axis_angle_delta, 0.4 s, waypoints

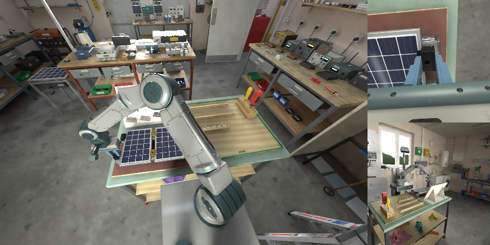R 362 453 120, 0 -1 -100, 3 100 -1, 22. Base. Camera 0 137 738, 64 -11 -76, -17 -99 0

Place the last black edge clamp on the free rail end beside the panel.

position: -0.1 0.1 -2.2; rotation: 0.42 -0.05 0.91 0.2; gripper: 0.0
base: 0.0 0.0 0.0
